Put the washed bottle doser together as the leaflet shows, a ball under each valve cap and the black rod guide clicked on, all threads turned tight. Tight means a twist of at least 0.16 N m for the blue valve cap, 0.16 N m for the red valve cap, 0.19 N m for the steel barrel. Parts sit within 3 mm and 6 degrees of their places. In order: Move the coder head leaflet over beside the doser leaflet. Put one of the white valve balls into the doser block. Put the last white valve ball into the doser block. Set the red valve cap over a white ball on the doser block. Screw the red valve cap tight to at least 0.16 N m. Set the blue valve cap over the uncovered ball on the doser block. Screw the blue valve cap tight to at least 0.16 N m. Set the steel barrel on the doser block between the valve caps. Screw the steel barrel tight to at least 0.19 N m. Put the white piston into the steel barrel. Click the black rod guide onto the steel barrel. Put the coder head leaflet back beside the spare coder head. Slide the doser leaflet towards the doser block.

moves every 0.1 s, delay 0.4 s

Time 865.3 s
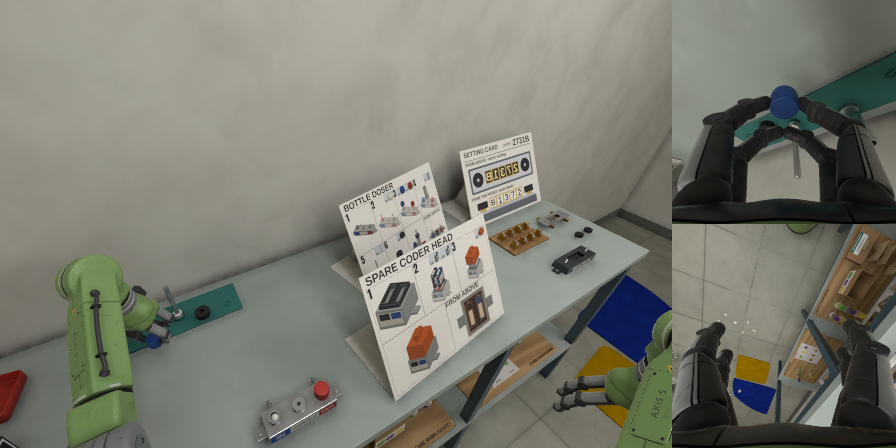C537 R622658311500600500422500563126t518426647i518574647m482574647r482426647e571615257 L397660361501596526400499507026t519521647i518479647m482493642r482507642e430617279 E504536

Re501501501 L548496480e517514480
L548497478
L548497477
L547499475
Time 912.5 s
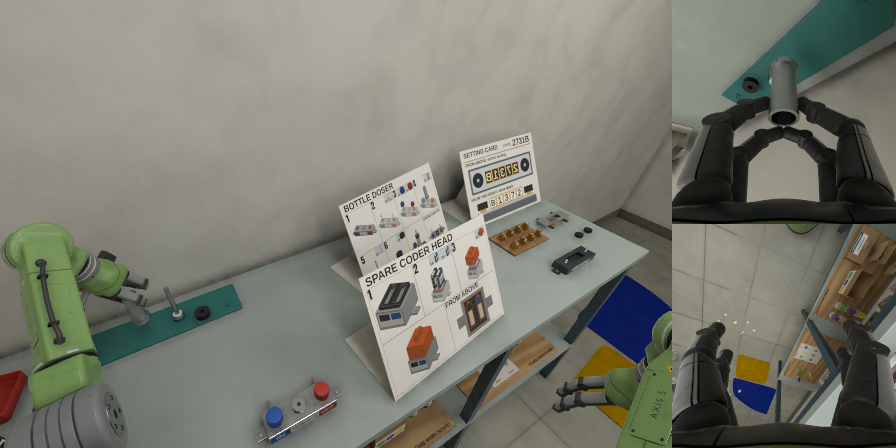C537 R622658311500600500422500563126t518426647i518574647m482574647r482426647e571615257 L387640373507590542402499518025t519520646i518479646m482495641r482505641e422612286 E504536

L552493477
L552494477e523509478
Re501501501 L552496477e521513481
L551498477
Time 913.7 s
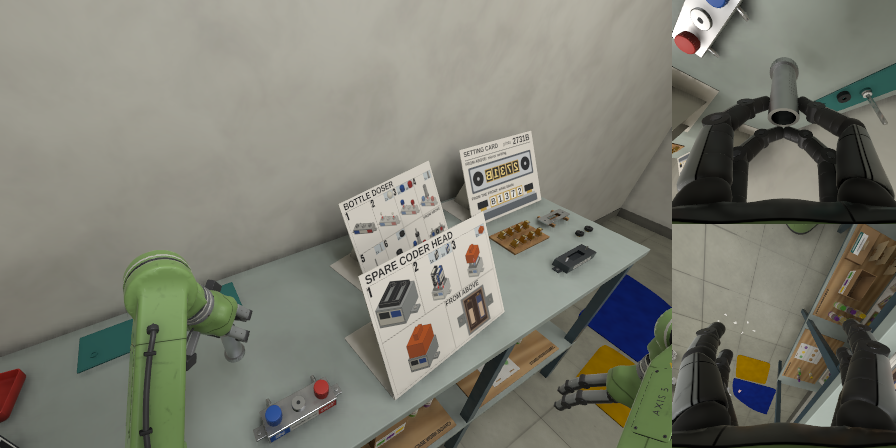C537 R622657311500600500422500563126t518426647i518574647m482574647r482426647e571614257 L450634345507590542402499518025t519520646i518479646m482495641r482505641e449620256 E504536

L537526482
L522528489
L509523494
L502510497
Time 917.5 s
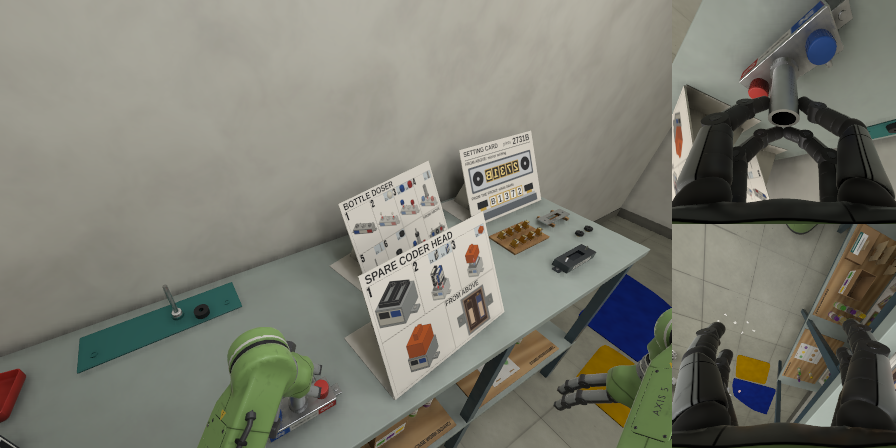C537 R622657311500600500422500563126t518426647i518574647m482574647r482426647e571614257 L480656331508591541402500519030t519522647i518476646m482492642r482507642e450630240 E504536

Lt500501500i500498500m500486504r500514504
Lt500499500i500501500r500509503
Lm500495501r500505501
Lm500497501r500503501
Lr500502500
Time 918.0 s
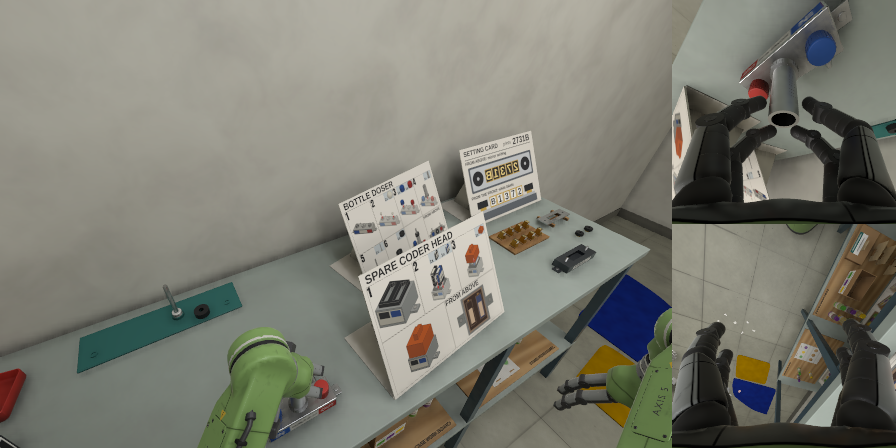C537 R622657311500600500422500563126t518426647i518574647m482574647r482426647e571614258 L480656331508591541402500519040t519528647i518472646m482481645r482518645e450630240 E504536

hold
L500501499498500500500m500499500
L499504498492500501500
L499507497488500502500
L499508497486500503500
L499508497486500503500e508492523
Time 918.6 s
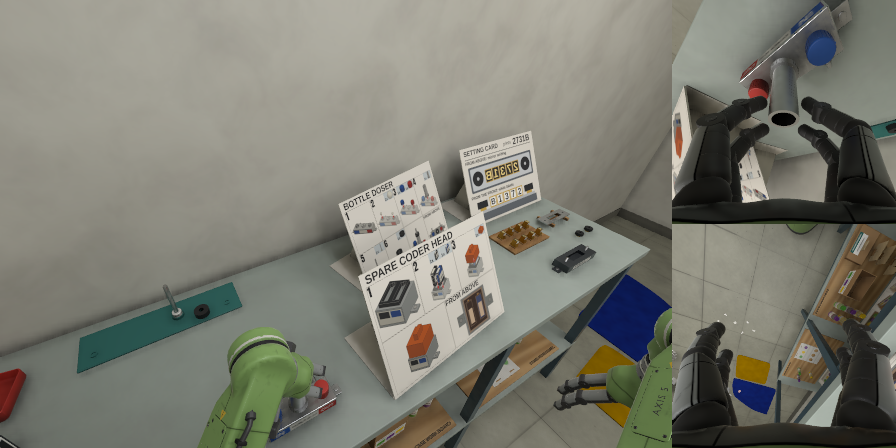C537 R622657311500600500422500563126t518426647i518574647m482574647r482426647e571614258 L480656332508591541402500519037t519526647i518473646m482474647r482526646e450630240 E504536

L499507497486500503500e508495524
L499507496486500502500
L499507496486500502500
L499505497488500502500e506491519
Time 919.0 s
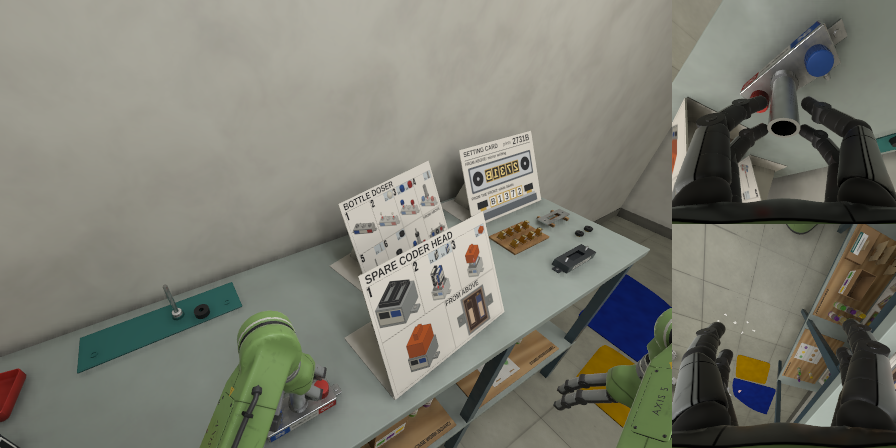C537 R622657311500600500422500563126t518426647i518574647m482574647r482426647e571614258 L480659330505597524402500519037t519526647i518473646m482474647r482526646e453626248 E504536

L499502498
hold
L499500499500500500500
hold
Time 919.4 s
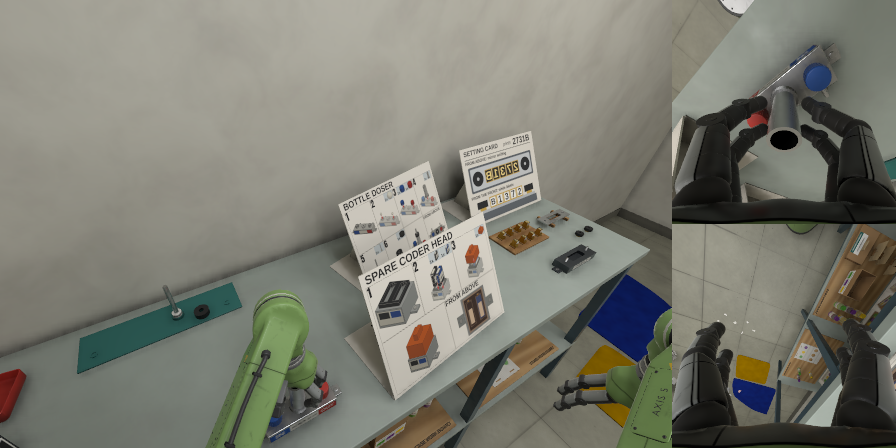C537 R622657311500600500422500563126t518426647i518574647m482574647r482426647e570614257 L480663328501600506402500519037t519526647i518473646m482474647r482526646e455623255 E504536

hold
L499499499t500495500i500504500m500505500r500496500
Li500505500
L499499499500499500500t500495500m500505500r500496500
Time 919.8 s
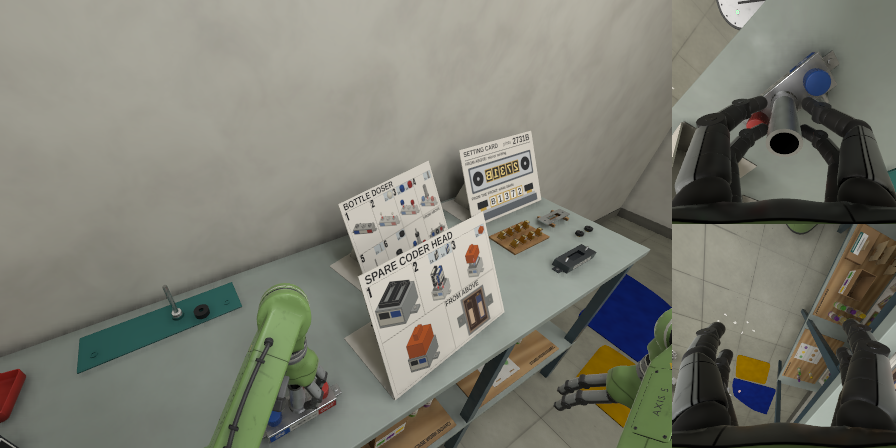C537 R622657311500600500422500563126t518426647i518574647m482574647r482426647e570614257 L480663328500600500402500519037t519526647i518473646m482474647r482526646e456622258 E504536

L499499499500496500500t500496500i500505500m500504500r500496500
L499500499500478500500t500497499i500505499m500505499r500495499e500500501
L499500499500459500500t500490496i500514495m500515495r500486495e500501501
L499499499500451500500t500499500i500501500m500502500r500499500e500500501
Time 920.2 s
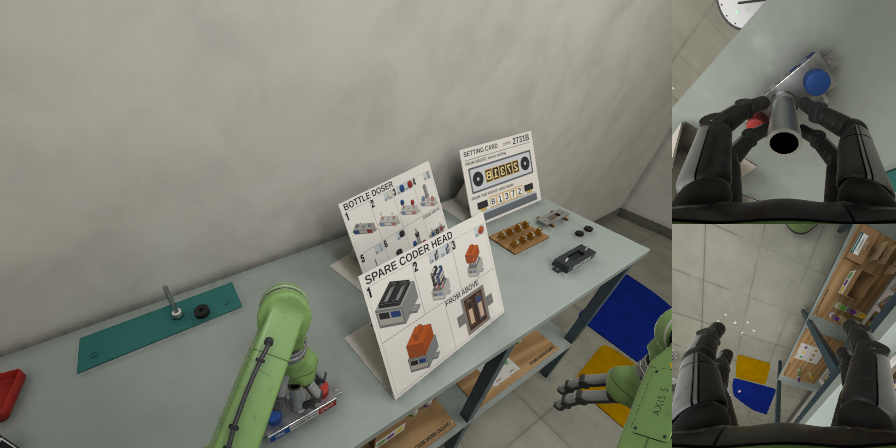C537 R622657311500600500422500563126t518426647i518574647m482574647r482426647e570614257 L480663328500600500402500518029t519522647i518477646m482478647r482523646e456622258 E504536

L499499499500450500500t500496499i500506498m500506498r500494498e500499501
L499499499500449500500t500505502i500494503m500494502r500506503e500500501
L499499499500449500500r500504502e500501501
L499500499500448500500m500494502r500505502e500500500
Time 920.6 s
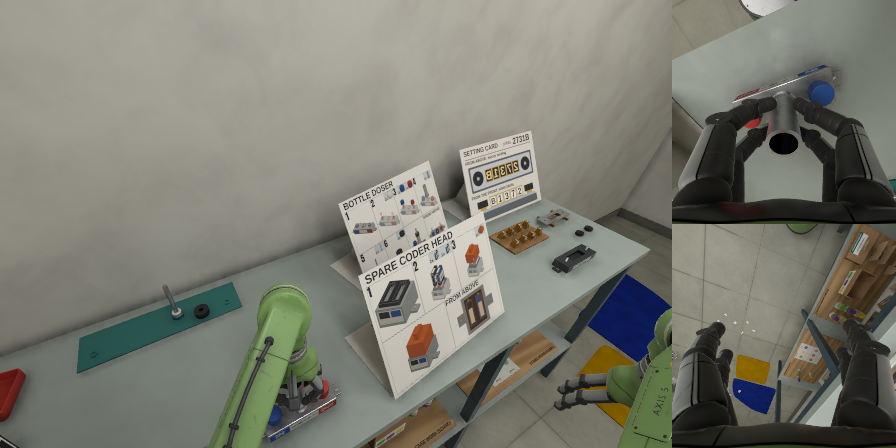C537 R622657311500600500422500563126t518426647i518574647m482574647r482426647e570614257 L480663328500600500403500477012t519514644i518486644m482487645r482514644e456621258 E504536

L499500499500449500500m500498501e500500500
L499499499500449500500e500501500
L499499499500449500500m500501500e500501500
L499499499500449500500e500500500
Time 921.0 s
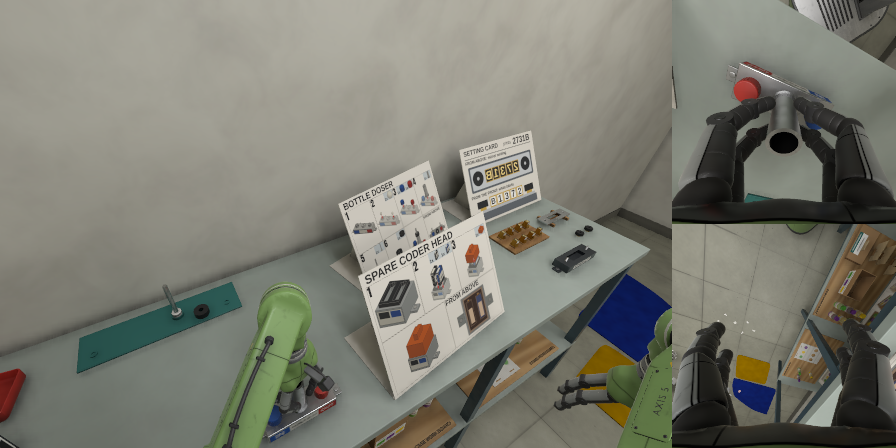C537 R622657311500600500422500563126t518426647i518574647m482574647r482426647e570614257 L480663328500600500455500411021t519519646i518481647m482481647r482518646e456621258 E504536

L499500499500449500500e500500500
L500500499501449500500e500501500
L500500499501452500500e500501500
L499499499500470500500
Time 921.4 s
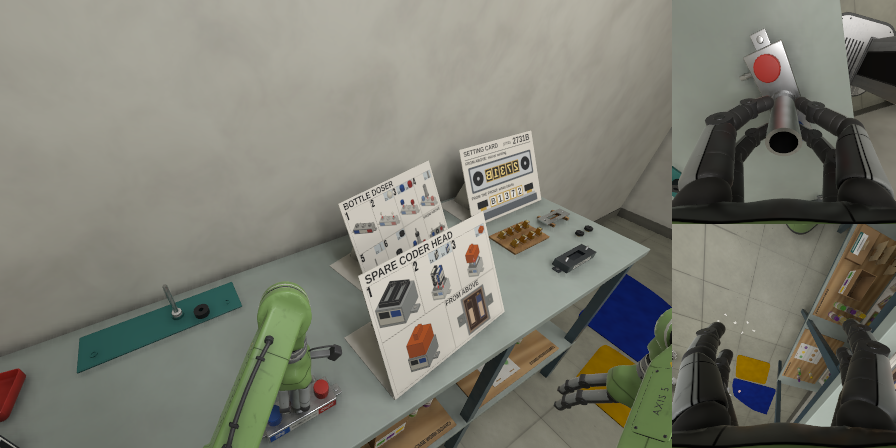C537 R622657311500600500422500563126t518426647i518574647m482574647r482426647e570614257 L479663328500600499530499404022t519519646i518481647m482481647r482519647e456621258 E504536

hold
hold
hold
Lt500495500i500506500m500506500r500495500
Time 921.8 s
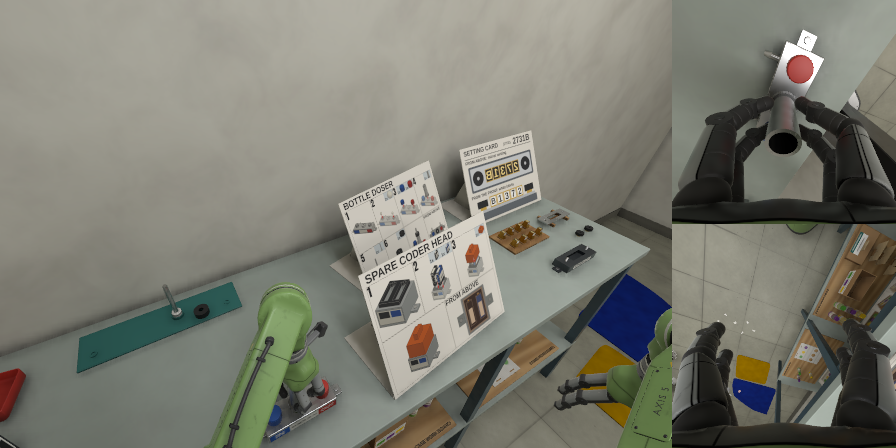C537 R622656311500600500422500563126t518426647i518574647m482574647r482426647e570614257 L480663328500600500579500439022t519519646i518481647m482481647r482519647e456621258 E504536

hold
Lt500495500i500506500m500506500r500495500
L499500499500505500500i500502499m500502499
L499500499500524500500t500497499i500506497m500506497r500495498
L499500499500544500500t500494497i500511495m500510495r500490496
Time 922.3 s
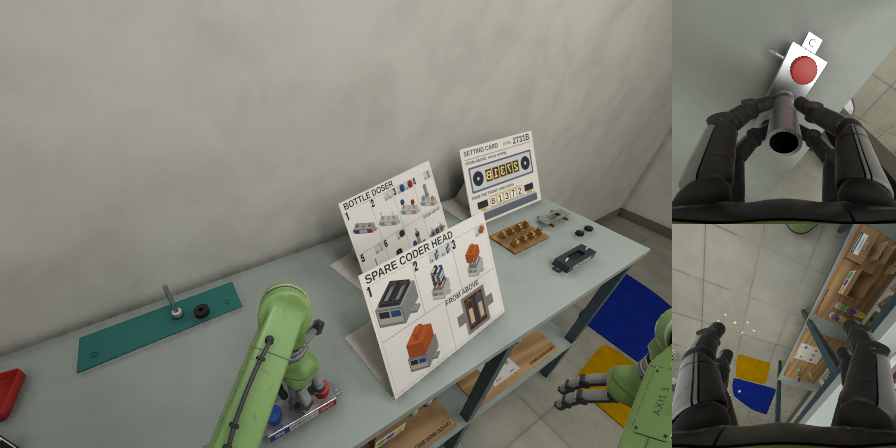C537 R622657311500600500422500563126t518426647i518574647m482574647r482426647e570614257 L480663328500600500581500442017t519516646i518483647m482484647r482517647e456621258 E504536

L500499499500553499500t500493497i500513495m500511496r500489495
L500499499500555499500t499493497i500513495m500512495r500489495
L499499499500556500500t499493497i500514494m500513495r500488495e500503502
L500499498500555500500m500513494r500488494e500499501
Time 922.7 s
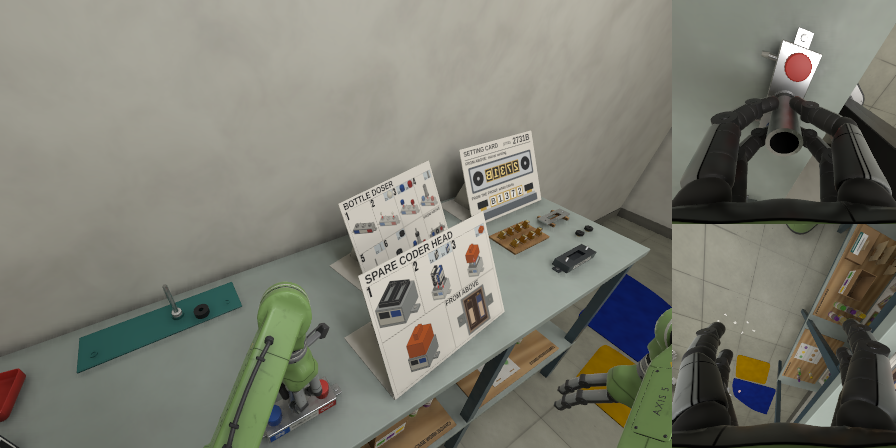C537 R622657311500600500422500563126t518426647i518574647m482574647r482426647e570614257 L479663328500600500565500424009t519512646i518487646m482489646r482513646e456622258 E504536

L500499498500555500500t499493497i500514494e500498500
L499499498500555500500e500499501
L499498498500555500500r500488495e500499501
L499498498500556500500e500499500
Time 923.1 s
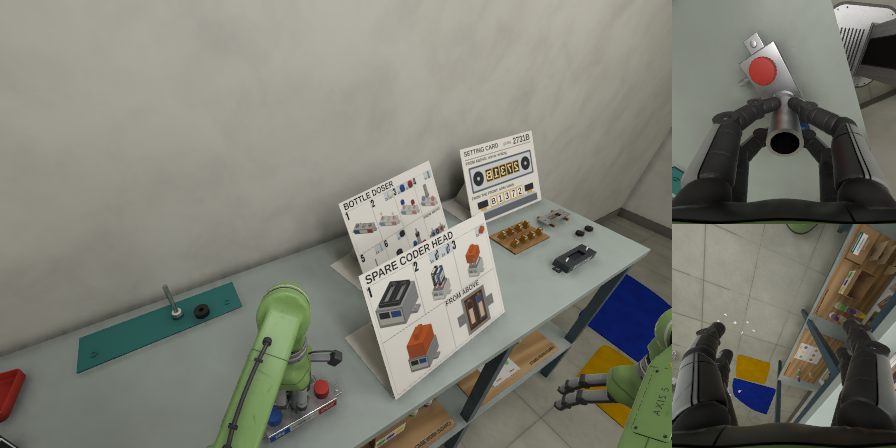C537 R622657311500600500422500563126t518426647i518574647m482574647r482426647e570614257 L480663328500600500477500403006t519511645i518489646m482491645r482511645e456625258 E504536

L499499498500556500500e500499501
L499499498500555500500e500500501
L499498498500555500500e500499501
L499498498500556500500e500499501
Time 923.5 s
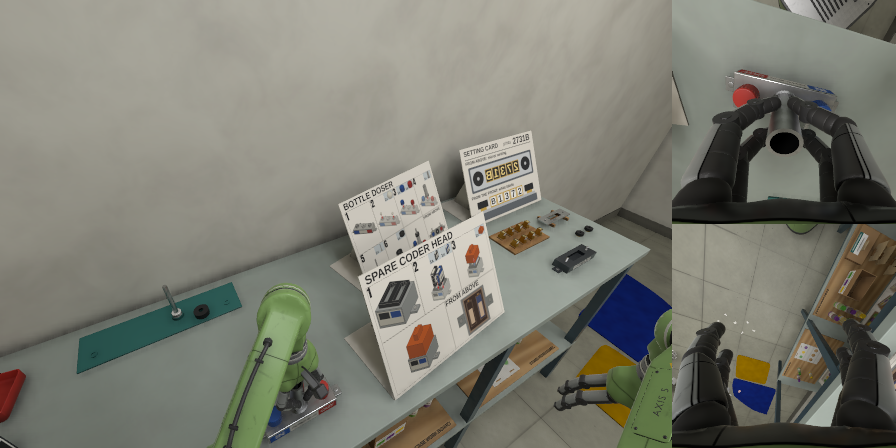C537 R622657311500600500422500563126t518426647i518574647m482574647r482426647e570614257 L480664328500600500413500452006t519511645i518489646m482491645r482511645e456625258 E504536

L498499499500556500500e500498501
L498498499500555500500e500499501
L498498499500555500500e500499501
L498499499500555500500e500500501
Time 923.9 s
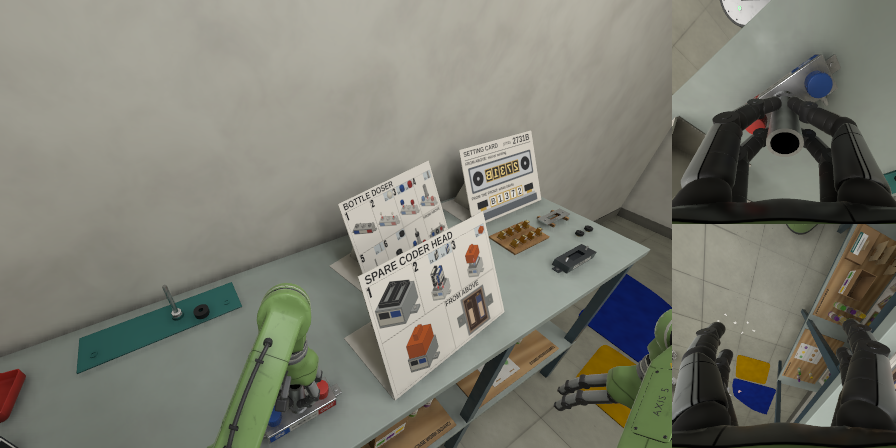C537 R622657311500600500422500563126t518426647i518574647m482574647r482426647e570614257 L480664328500600500406500533006t519511645i518489645m482491645r482511645e456625258 E504536

L498499499500555500500e500500501
L498498499500555499500e500500501
L499498499500556499500e500499501
L499498499501556500500e500499500
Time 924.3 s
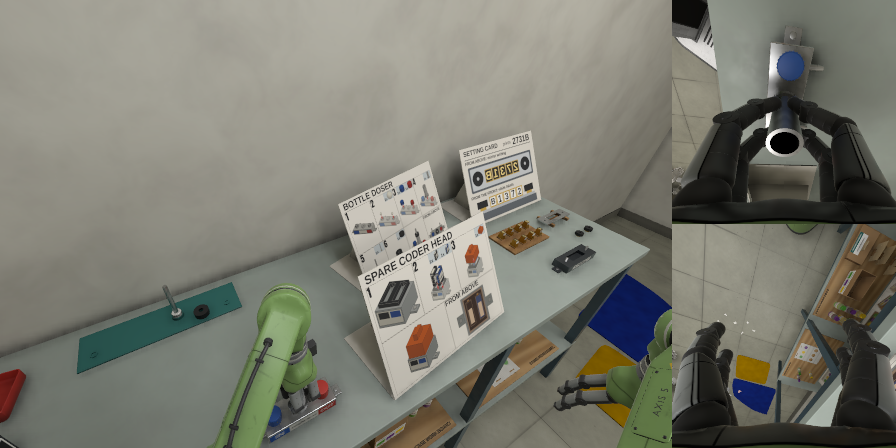C537 R622657311500600500422500563126t518426647i518574647m482574647r482426647e570614257 L480664328500600499461500592006t519511645i518489645m482491645r482511645e456625258 E504536

L499498499501555500500e500499500
L499498499501555500500
L499498500500555500500
L499498500500552500500
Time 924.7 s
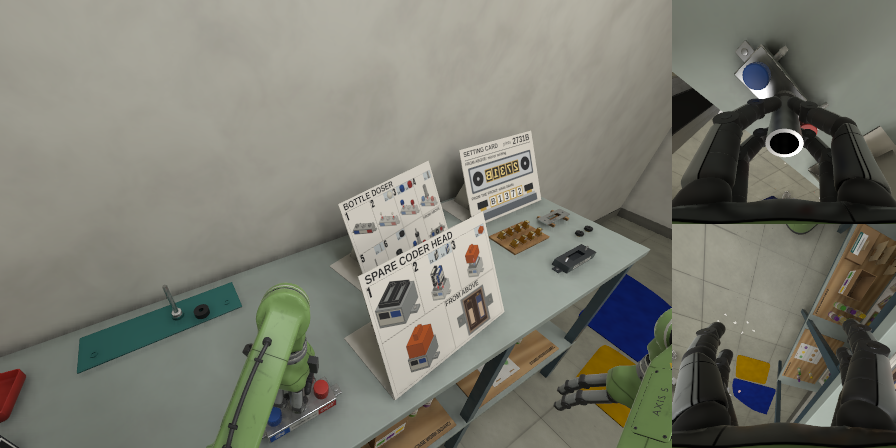C537 R622657311500600500422500563126t518426647i518574647m482574647r482426647e570614257 L480664328500600499542500591006t519511645i518489645m482491645r482511645e456625258 E504536

L499498499500532499500
L499498499500511499500
Lt499494497i500511495m500509496r500490496
L500498499t499496498i500509496m500507497r500493497
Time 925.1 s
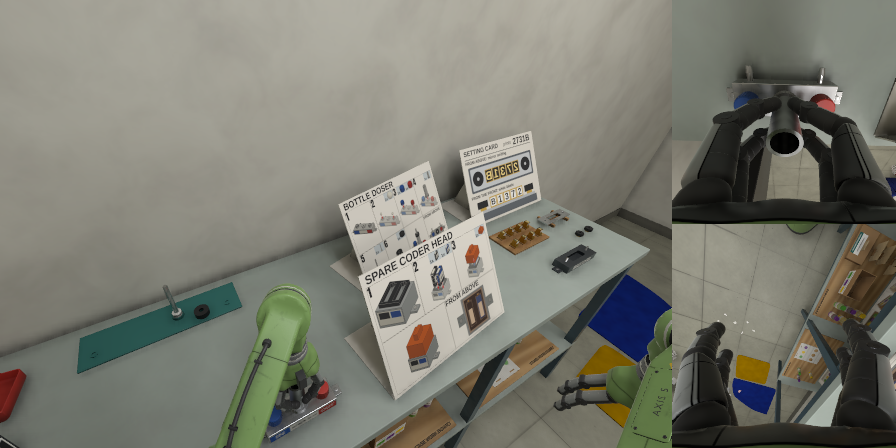C537 R622657311500600500422500563126t518426647i518574647m482574647r482426647e570614257 L480664328500600500595500532006t519511645i518489645m482491645r482511645e456627259 E504536

Li500510496m500508497r500492497
Lt499494497i500511495m500510495r500490495
Lt499495498i500510496m500508496r500491496
Lt499500500i500503499m500501499r500498499
Lt499506501i500495501m500493501r500505501
L500499499500499500500t500507501i500492501m500491501r500507501
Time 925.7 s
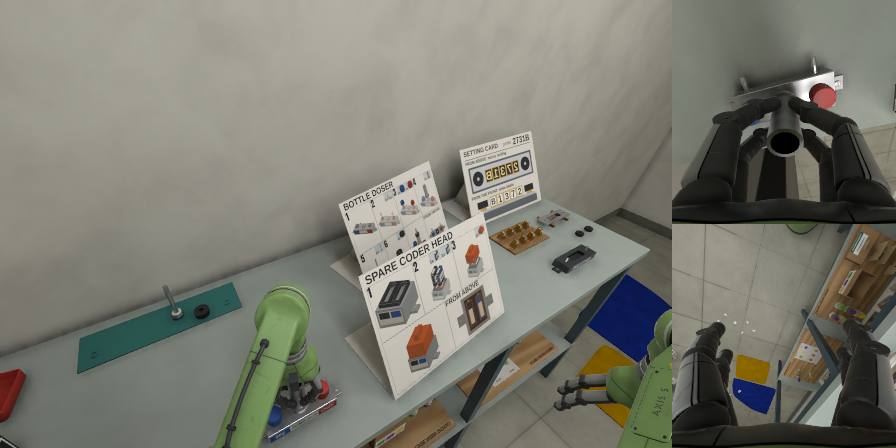C537 R622657311500600500422500563126t518426647i518574647m482574647r482426647e571614257 L480664328500600500597500523006t519511645i518489646m482491645r482511645e457628259 E504536

L500499499500487500500t500507501i500492500m500491501r500508501
L499500499500466500500t500503501i500495500m500494501r500505501
L499500499500452500500t500501500i500498500m500498500r500502500
L499500499500448500500i500501500
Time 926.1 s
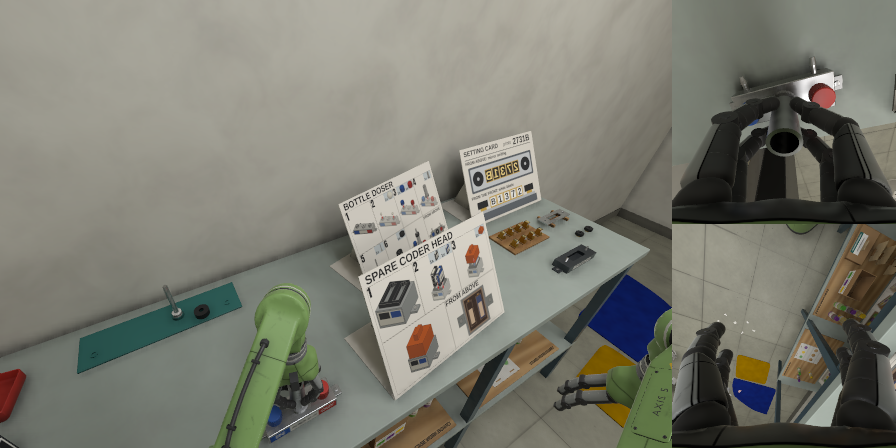C537 R622657311500600500422500563126t518426647i518574647m482574647r482426647e570614257 L480664328500600500597500523016t518516646i518485646m482485646r482515646e456628259 E504536

L499500499500447500500t500499500i500501500m500501500
L499500499500447500500e499494500
L499499499500447500500e500499501
L499499499500447500500
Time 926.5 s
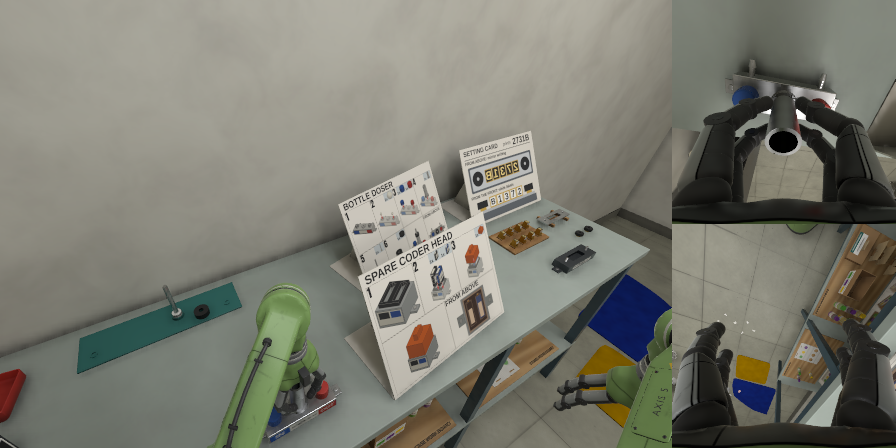C537 R622657311500600500422500563126t518426647i518574647m482574647r482426647e570614257 L480664328500600500565500576023t519519647i518480646m482481646r482519646e456624258 E504536

L499500499500447500500e500497500
L499500499500447500500e500500501
L499499499500447500500e501501502
L499499499500447500500e500499501
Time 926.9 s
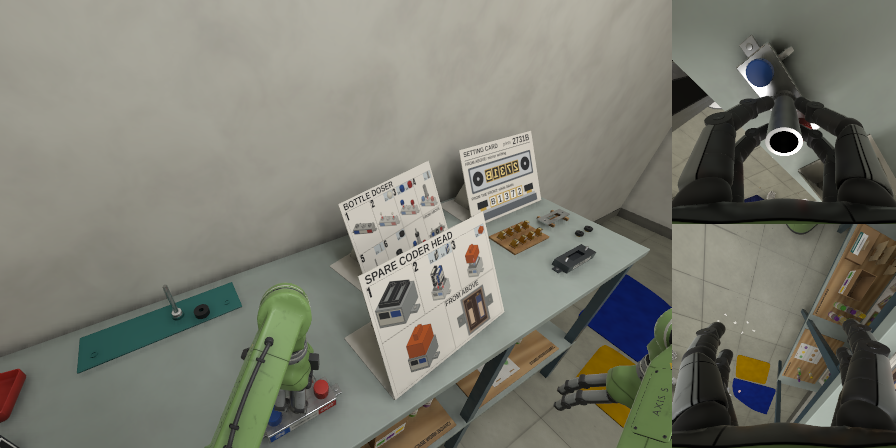C537 R622657311500600500422500563126t518426647i518574647m482574647r482426647e570614257 L480663328500600500500500600022t519519647i518481646m482481647r482519646e456622258 E504536

L499500499500447500500e500500501
L499500499500447500500e500500501
L500499499500447500500e500500501
L500499499500446500500e500500501
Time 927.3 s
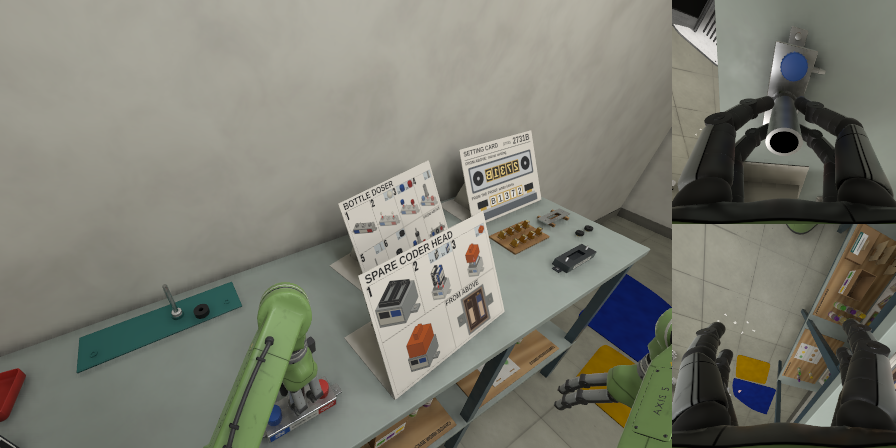C537 R622656311500600500422500563126t518426647i518574647m482574647r482426647e570613257 L480663328500600500428500569022t519519647i518481646m482481647r482519646e456621258 E504536

L499500499500447499500e500500501
L499500499500447499500e500499501
L499499499500447500500e500499501
L499499499500447500500e500500501
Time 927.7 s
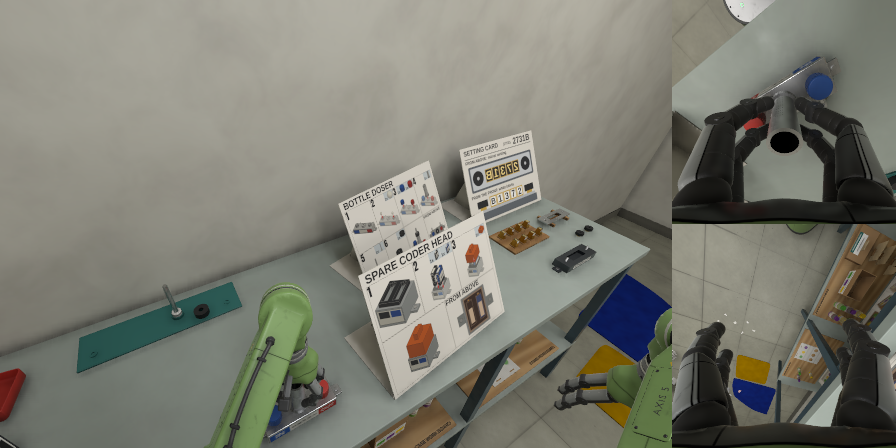C537 R622656311500600500422500563126t518426647i518574647m482574647r482426647e570614257 L480663328500600500401500486022t519519647i518481646m482481647r482519646e456621258 E504536

L499500499500447500500e500502501
L499500499500447500500e500501501
L499499499500446500500e500499501
L499499499500446500500e500499500
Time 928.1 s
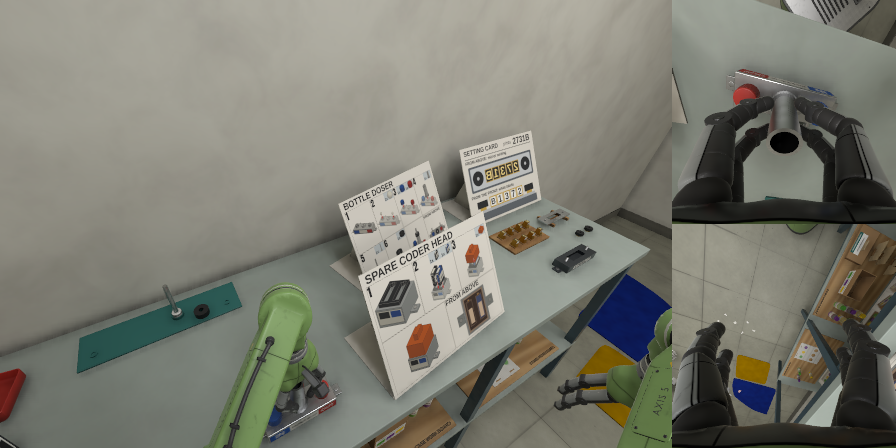C537 R622657311500600500422500563126t518426647i518574647m482574647r482426647e570614257 L480663328500600500441500419022t519519647i518481646m482481647r482519646e456621258 E504536

L499500499500447500500e500501500
L499500499500447500500e500500500
L499499499500459500500e500501501
L499499499500480500500
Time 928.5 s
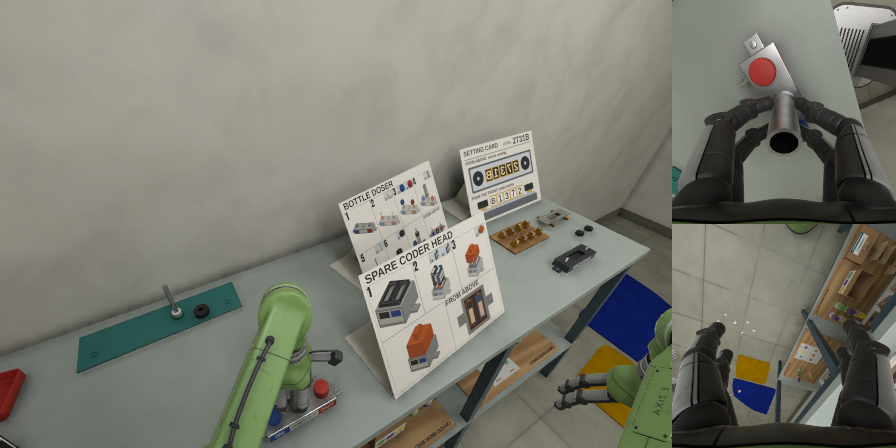C537 R622657311500600500422500563126t518426647i518574647m482574647r482426647e570614257 L480663328500600500518500402022t519519647i518481646m482481647r482519646e456621258 E504536

hold
hold
hold
Lt500494500i500504500m500505500r500496500
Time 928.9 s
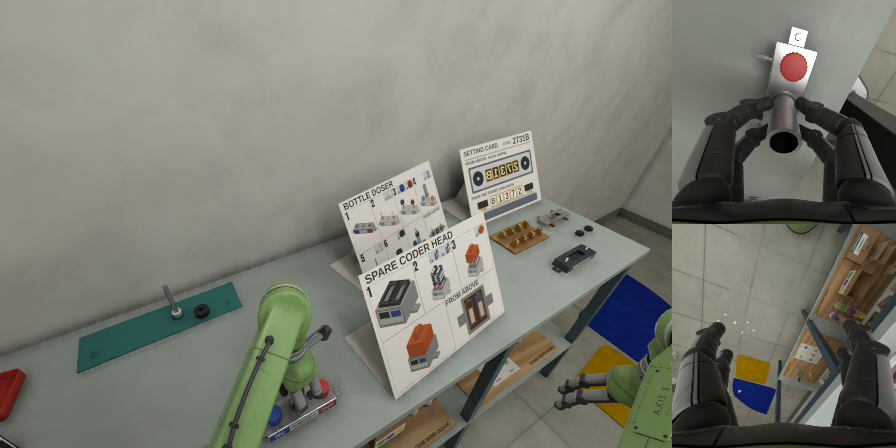C537 R622656311500600500422500563126t518426647i518574647m482574647r482426647e570613257 L480663328500600499569499427022t519519647i518481646m482481647r482519646e456621258 E504536

L499500499501501500500
Lt500494500i500504500m500505500r500496500
L499499499500504500500i500505500m500505500r500496500
L499499499500523500500t500500499r500496500
L499500499500543500500t500497499i500502500m500503499r500498500
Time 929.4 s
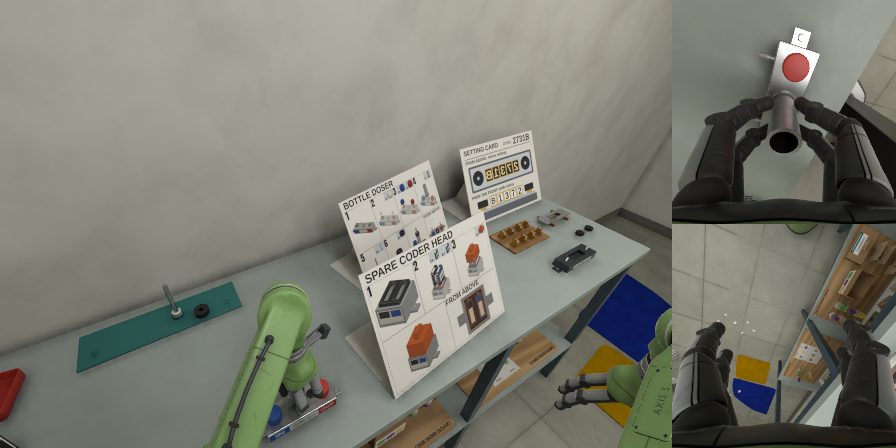C537 R622656311500600500422500563126t518426647i518574647m482574647r482426647e570613257 L480663328500600499569500427019t519517647i518482646m482482647r482519646e456621258 E504536

L500500499500551500500t500493498i500507497m500507497r500494498
L500500499500553500500t500490496i500512494m500512494r500488495e501503502
L499499499500554500500t499489495i500515493m500514493r500486493
L499499499500553500500t499491496i500512495m500512495r500489495e500500502
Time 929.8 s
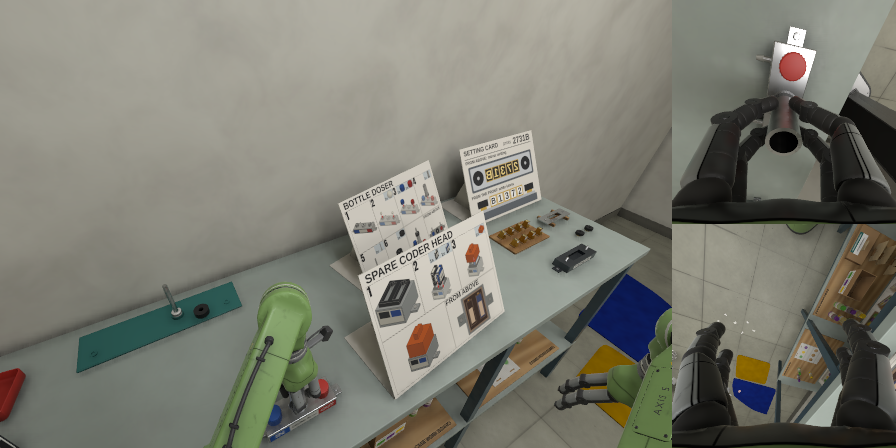C537 R622656311500600500422500563126t518426647i518574647m482574647r482426647e570613257 L480663328500600500557500418010t519512647i518486647m482488647r482514646e456622258 E504536

L500499499500553500500t499493497i500511495m500511495r500491496
Re500501500 L500499499500553500500e500497501
L500498499500554500500t499492497i500512495m500512495r500490496
L500499499500554500500
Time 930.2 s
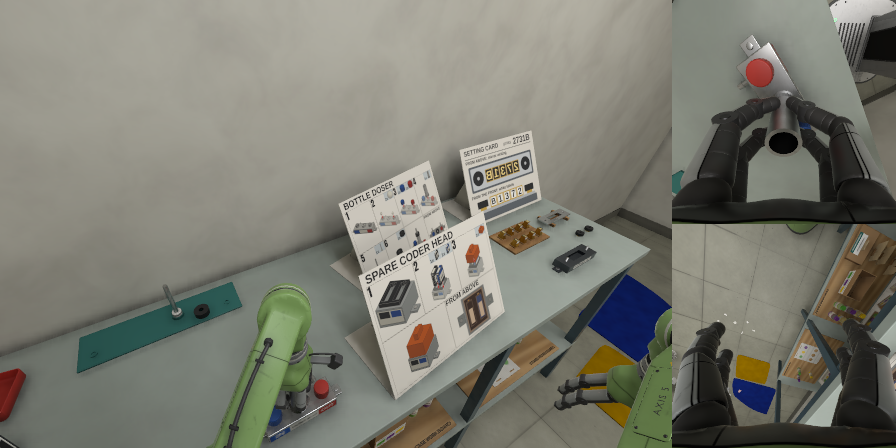C537 R622656311500600500422500563126t518426647i518574647m482574647r482426647e571614257 L480663328500600500482500402005t519509646i518488646m482490645r482510645e456625258 E504536

L500499499500553500500
L499498499500553500500t499493497m500510496r500491497
L499499499500553500500t499494497i500510496m500509496r500492497
L499499499500553500500i500509497m500508497
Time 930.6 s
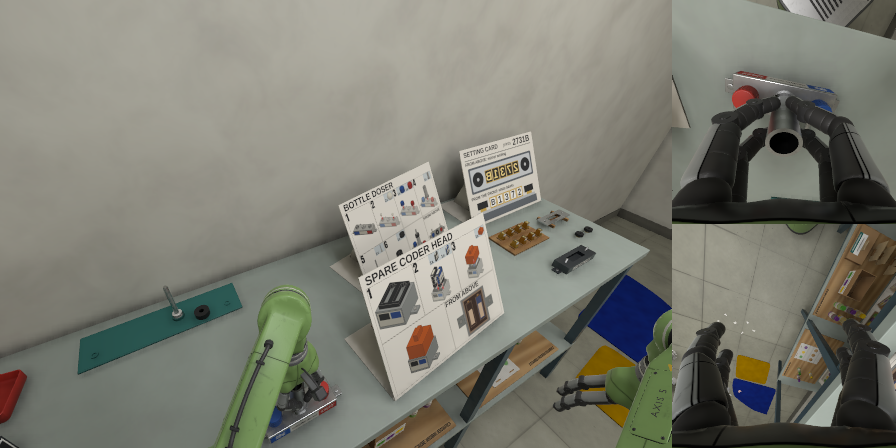C537 R622658311500600500422500563126t518426647i518574647m482574647r482426647e571615257 L480665328500600500416500445005t520509646i518488646m482491645r482510645e456626258 E504536

L499499499500553500500t499495498i500508497m500507497r500494498
L499499499500553500500
L499499499500553500500i500508497m500506497r500495498
L499499499500553500500m500506498
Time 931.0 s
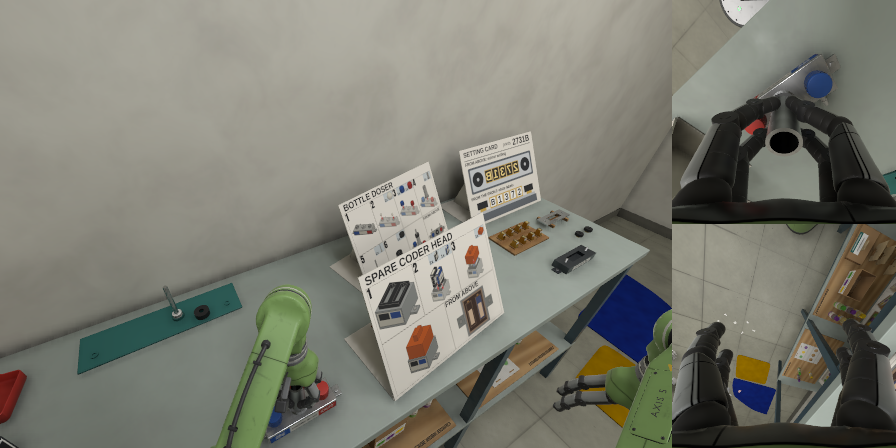C537 R622658311500600500422500563126t518426647i518574647m482574647r482426647e570615257 L480665328500600500405500532005t520509646i518488646m482491645r482510645e457630260 E504536

L499499499500554500500i500507498m500505498r500496498
L499499499500554499500t499496498
L499499499500553499500i500506498m500505498
L499499499501553500500r500497499
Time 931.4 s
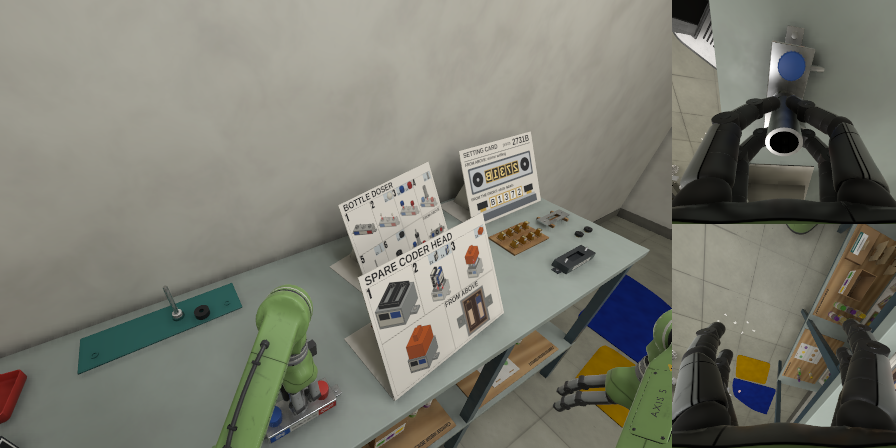C537 R622658311500600500422500563126t518426647i518574647m482574647r482426647e570615257 L480665328500600500448500586005t520509646i518488646m482491646r482511645e457630260 E504536

L499499499501553500500
L499499499500553500500r500496499
L499499499500553500500i500507497
L499499499500550500500r500495498
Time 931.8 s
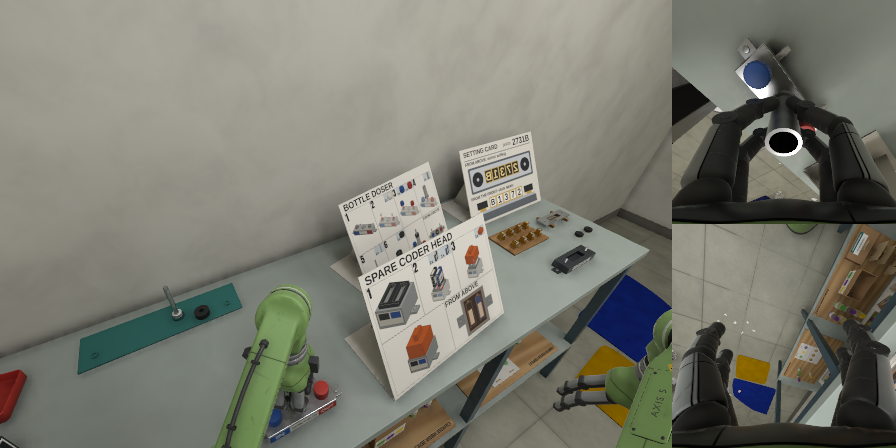C537 R622658311500600500422500563126t518426647i518574647m482574647r482426647e570615257 L480665328500600499526501597006t520509646i518487646m482490646r482511645e457630260 E504536

L499499500500531500500
L499499500500511499500
hold
Lt499495498i500507497m500506497
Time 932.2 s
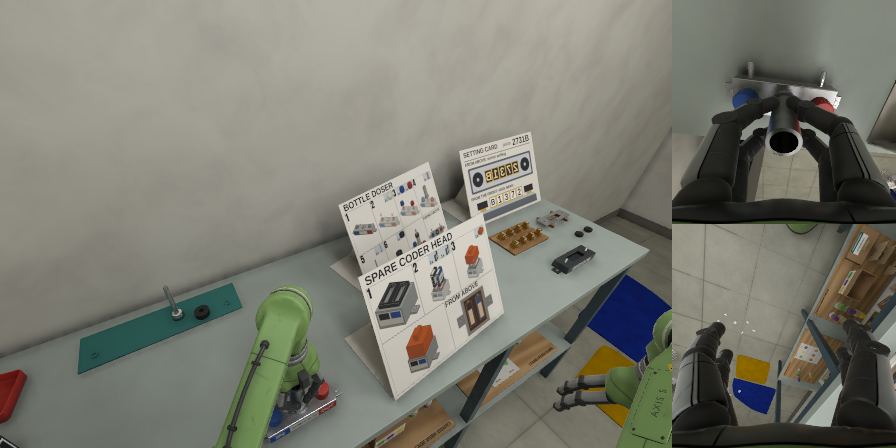C537 R622658311500600500422500563126t518426647i518574647m482574647r482426647e571615257 L480665328500600500587500548006t520509646i518487646m482490646r482511646e457630260 E504536

Lt499496499i500506498m500505498r500496499
Lt499499499i500503499m500502499r500499499
Lt499505500i500498500m500495500r500504500
L500499500500499500500t499509501i500494501m500492501r500507501
